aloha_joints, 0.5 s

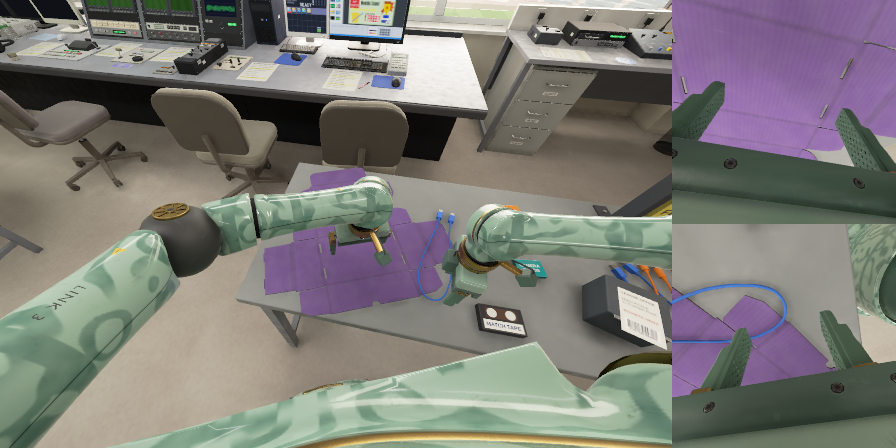R joints 55 76 -83 132 86 -87 26, 289 -315 106, -1 0 -100, -87 50 1, 68. L joints 74 -13 -97 67 91 -96 112, 433 -130 107, 18 1 -98, 2 100 1, 110. Torso joints 377. Base. Head -11 53. Camera 126 -15 625, 59 -12 -80, -20 -98 0
[1.300, -0.220, -1.687, 1.171, 1.580, -1.668, 1.955, 1.00, 0.955, 1.325, -1.451, 2.309, 1.502, -1.524, 0.447, 0.62, 0.377, 0.000, 0.000, 0.000, -0.200, 0.920]

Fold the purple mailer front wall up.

[1.176, -0.287, -1.727, 0.970, 1.442, -1.520, 1.822, 1.00, 0.853, 1.265, -1.487, 2.172, 1.352, -1.390, 0.372, 0.00, 0.377, 0.000, 0.000, 0.000, -0.200, 0.920]
